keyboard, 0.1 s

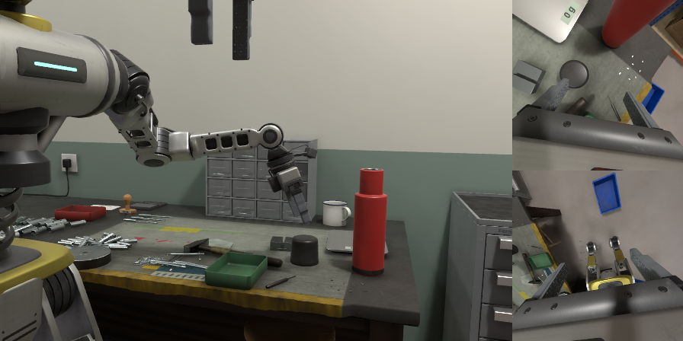R -37 -86 496, 0 100 0, -29 0 -96, 110. L 113 232 1042, 37 93 -3, 11 -7 -99, 98. Camera 1112, 0 12 99, 100 -1 0

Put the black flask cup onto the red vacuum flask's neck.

L> a1 f14 w13 i1 q1 l2
